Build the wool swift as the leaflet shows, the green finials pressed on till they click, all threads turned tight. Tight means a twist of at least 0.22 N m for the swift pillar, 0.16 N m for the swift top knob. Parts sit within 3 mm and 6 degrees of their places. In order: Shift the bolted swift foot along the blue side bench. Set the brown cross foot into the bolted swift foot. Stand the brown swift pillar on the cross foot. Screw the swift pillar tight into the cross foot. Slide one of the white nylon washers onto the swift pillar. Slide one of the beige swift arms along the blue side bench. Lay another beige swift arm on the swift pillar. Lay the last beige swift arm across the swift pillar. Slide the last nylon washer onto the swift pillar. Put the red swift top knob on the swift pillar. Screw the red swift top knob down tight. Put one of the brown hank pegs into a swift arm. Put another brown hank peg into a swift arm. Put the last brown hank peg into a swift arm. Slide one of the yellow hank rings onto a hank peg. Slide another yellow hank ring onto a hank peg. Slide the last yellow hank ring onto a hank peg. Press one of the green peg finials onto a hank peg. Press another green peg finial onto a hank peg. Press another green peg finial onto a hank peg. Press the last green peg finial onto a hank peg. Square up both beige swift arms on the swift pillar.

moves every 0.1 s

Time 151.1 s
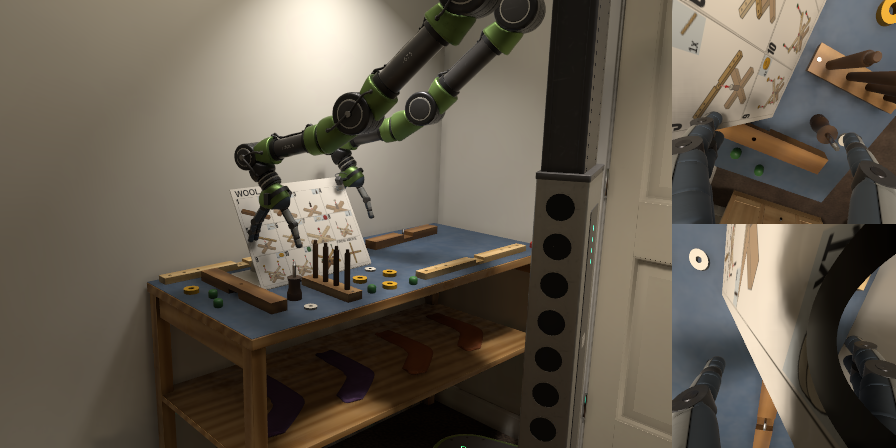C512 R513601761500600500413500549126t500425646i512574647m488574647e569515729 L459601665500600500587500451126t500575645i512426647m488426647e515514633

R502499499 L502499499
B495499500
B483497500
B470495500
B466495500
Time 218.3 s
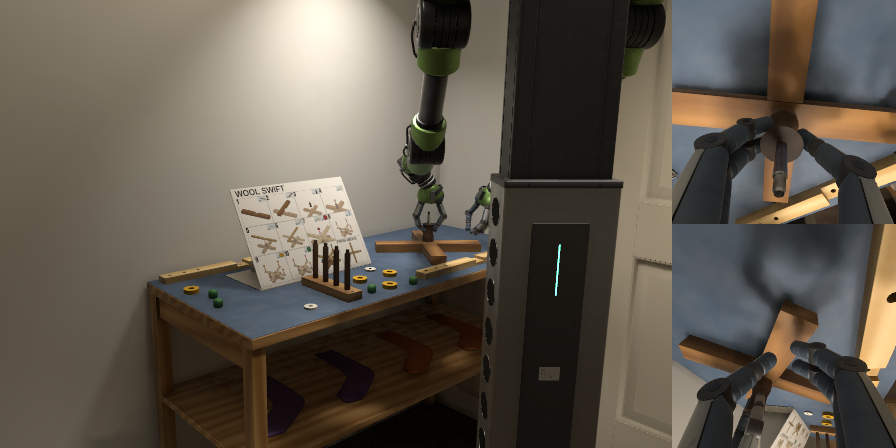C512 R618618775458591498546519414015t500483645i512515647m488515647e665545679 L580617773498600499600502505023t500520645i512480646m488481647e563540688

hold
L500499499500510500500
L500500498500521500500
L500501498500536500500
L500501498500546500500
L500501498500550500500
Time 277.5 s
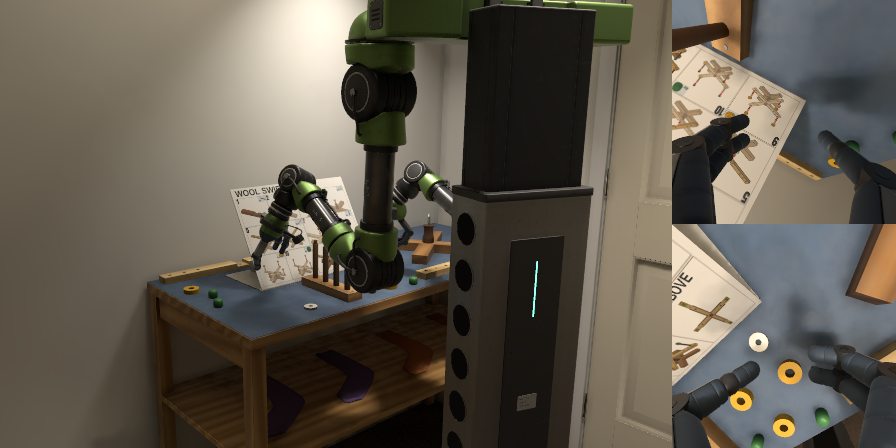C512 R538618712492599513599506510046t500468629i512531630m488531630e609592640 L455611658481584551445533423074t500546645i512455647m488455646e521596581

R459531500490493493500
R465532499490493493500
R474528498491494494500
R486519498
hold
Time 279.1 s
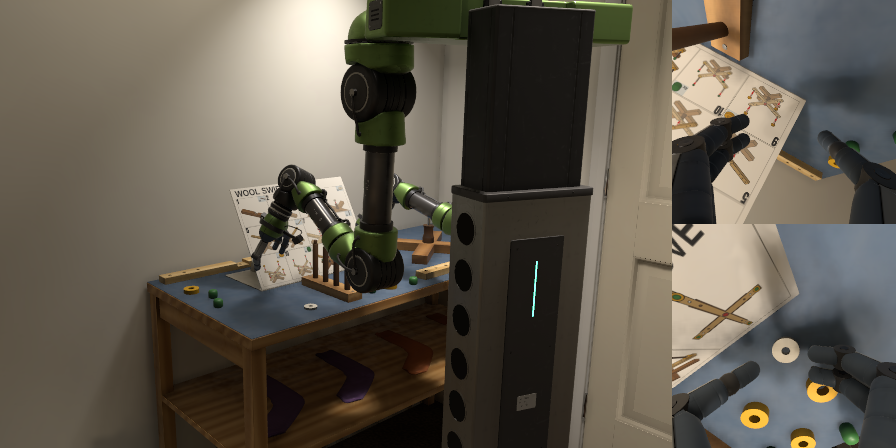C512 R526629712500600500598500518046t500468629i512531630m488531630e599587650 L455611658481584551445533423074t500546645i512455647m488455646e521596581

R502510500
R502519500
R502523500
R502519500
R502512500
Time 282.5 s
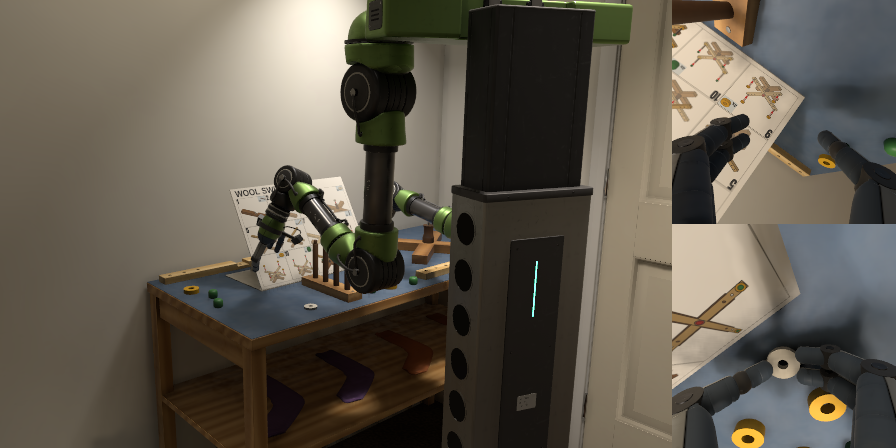C512 R527636712500600500598500518021t500481628i512519630m488519630e599587649 L453611657478581553456540420074t500546645i512455647m488455646e521596580

R516456517500504500500 L474495484523457488500
R525453527500506500500 L473496486524455487500
R534455537500507500500t500505498i500496499 L471498490523454487500
R539459543500507500500 L470499494523454486500
R543463546500507500500 L469501498522454486500
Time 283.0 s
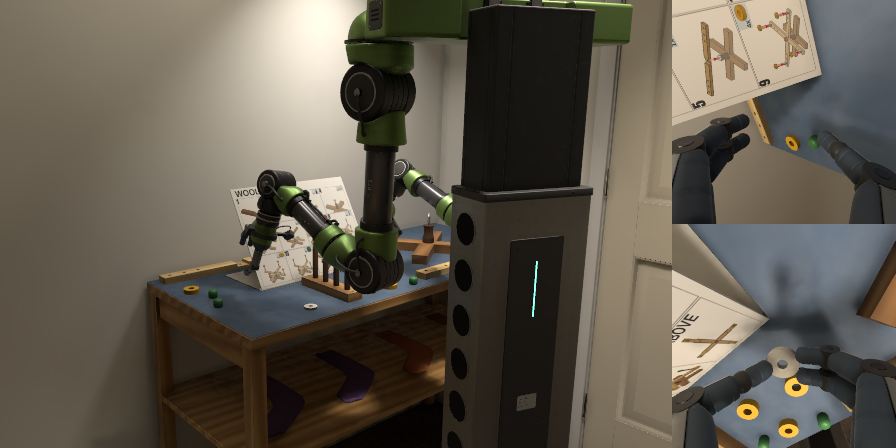C512 R536618723500600500599500511021t500481629i512519630m488519630e600585655 L440609652455568558517570430074t500546645i512455647m488455646e521596581

R544466547500507500500 L468502501521453486500
R545469548500507499500 L467502503520453485500
R546470548500506499500 L466503505520453485500
R547472549500506499500 L466503507521453484500
R547473549500507500500 L466504508521453484500
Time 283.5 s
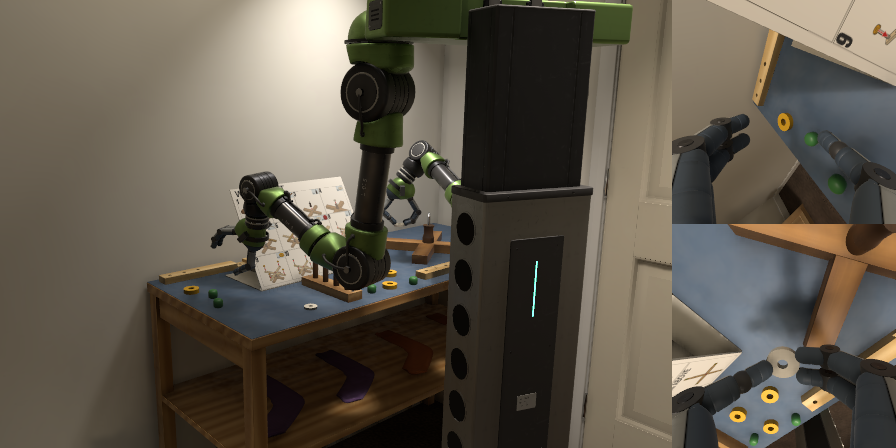C512 R554606741500600500600500502021t500481629i512519630m488519630e604580667 L427610654437565542562575477074t500546645i512455647m488455646e513596586

R547474550500507500500 L467504509521453484500
R547477550500507500500 L467504510520454484500
R547482549501507500500 L467504512520454483500
R546489546501508500500 L467504513520454483500
R538499538501508500500 L467505515520454483500
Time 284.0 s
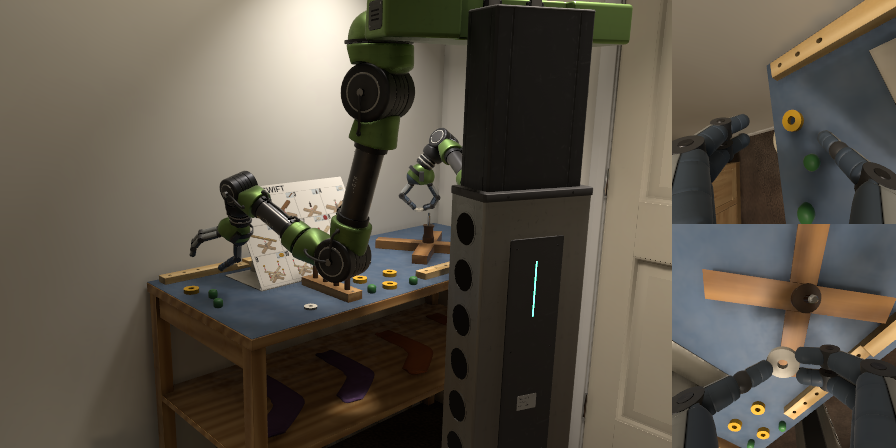C512 R572598761500600500600500492021t500481629i512519630m488519630e610571680 L413612658433572518572557539074t500546645i512455647m488455646e503593593

R529508529500507500500 L468505516520453483500
R518509517 L468505517520453483500
L469505518520454482500
R504502502 L470506518520454482500
Rt500506497i500497499 L472507518520454482500
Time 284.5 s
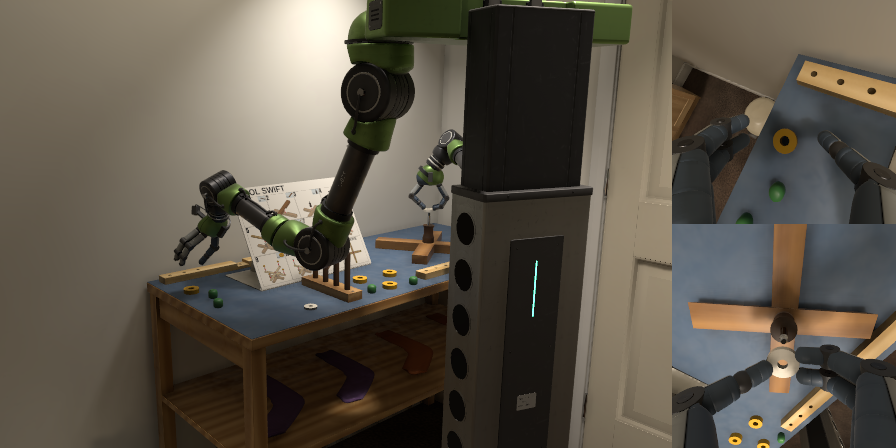C512 R579600768500600499599500486021t500481629i512519630m488519630e613568684 L402615664445583501545529584074t500546645i512455647m488455646e491588601

L473507518520454482500
L474508518520454482500
L475509517521454482500
L476511516521455482500
L479513514521456483500
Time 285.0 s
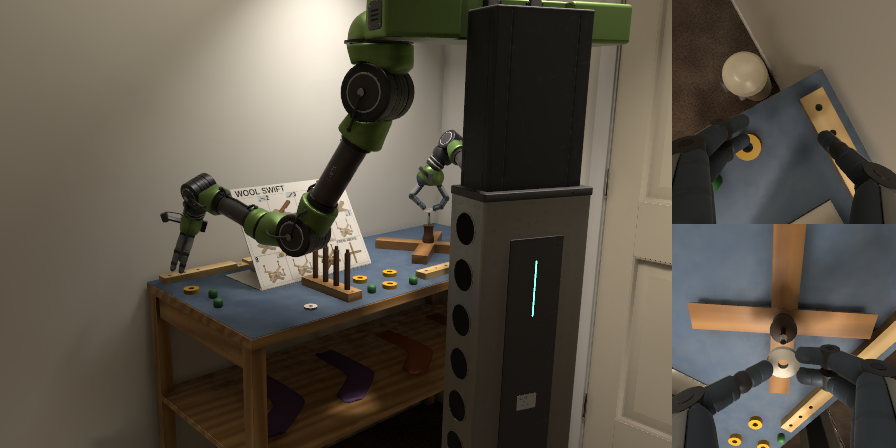C512 R579601768500600500599500486021t500481628i512519631m488519630e613568684 L392619671469595497489499599074t500546645i512455647m488455646e480582607

L482515511520458483500
L487514508518463485500
L491512505514470488500
L496508503509481493500
L499504501505490497500
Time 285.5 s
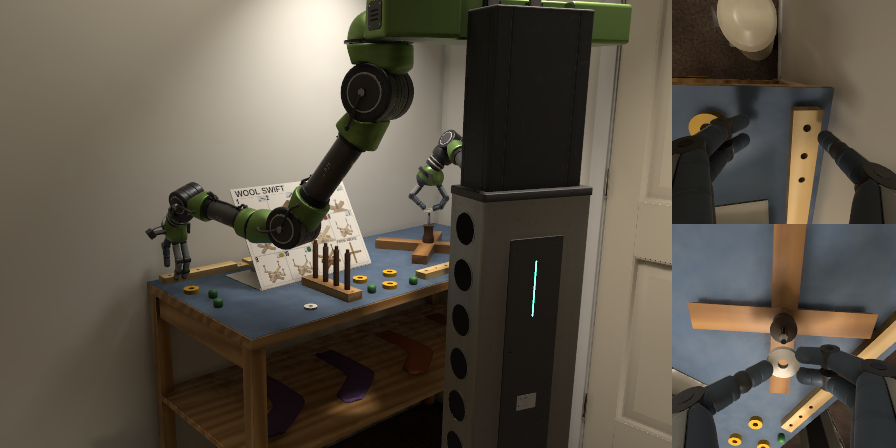C512 R579601768500600500599500486021t500481628i512519631m488519630e613568684 L386625675489599510439485578074t500546645i512455647m488455646e475579609

hold
hold
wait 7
R501500500
R502500502
R502501504500500501500
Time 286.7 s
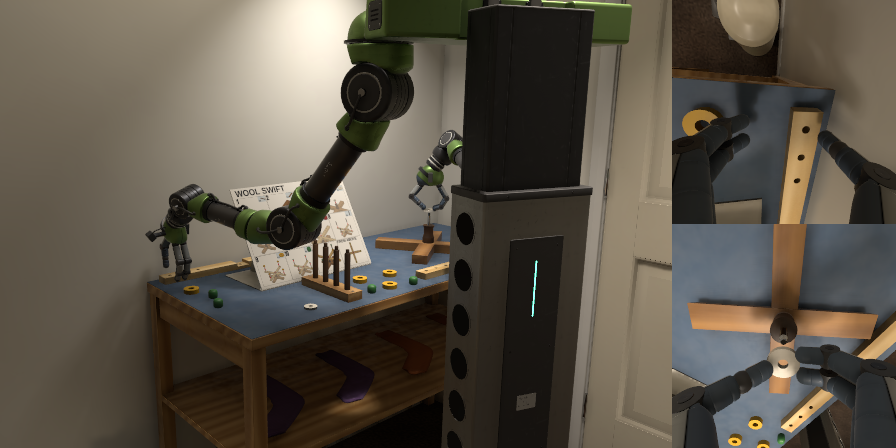C512 R579601768500600500599500486021t500481628i512519631m488519630e613568684 L386625675490599512436484575074t500546645i512455647m488455646e476579609

R503501506499500502500
R503502506
R503502506499500502500
R502502506500500502500
R502501506500500502500
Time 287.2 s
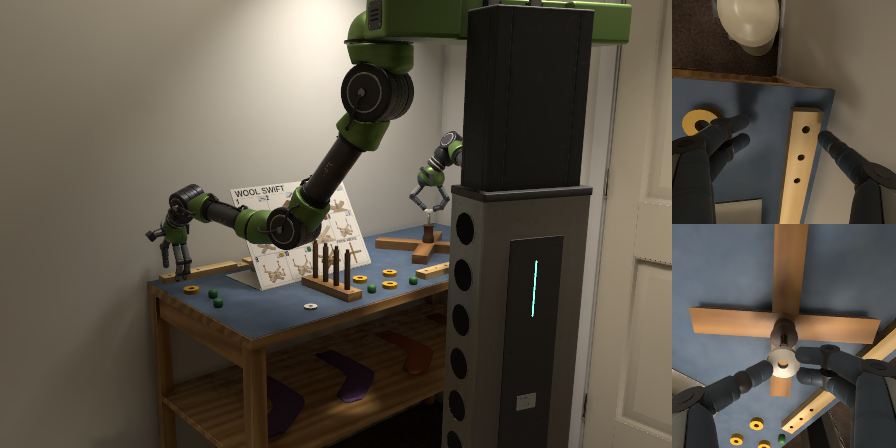C512 R580602771498600498599502486021t500481628i512519631m488519630e613566686 L386625675490599512436484575074t500546645i512455647m488455646e476579609

R502502505500500502500
R502504503
R501506501
R501507500
R501507499
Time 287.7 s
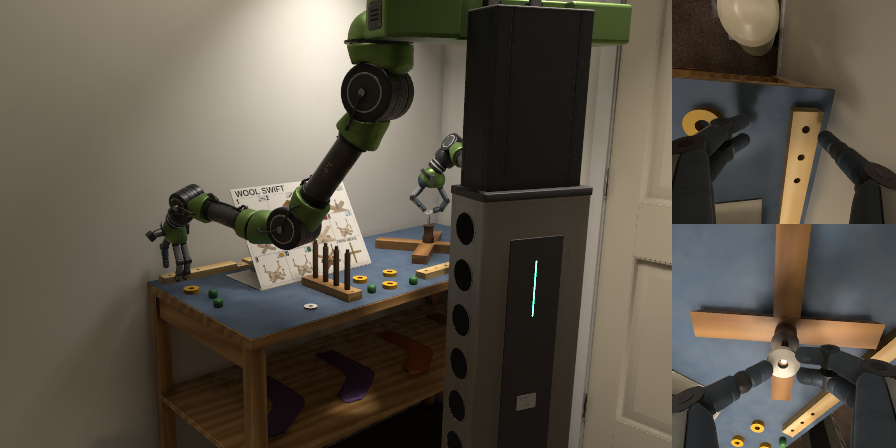C512 R580603772496600498599504486021t500481628i512519631m488519630e614565687 L386625675490599512436484575074t500546645i512455647m488455646e476579609

R501507499
R501507499
R501507499
R501507499
R501507499
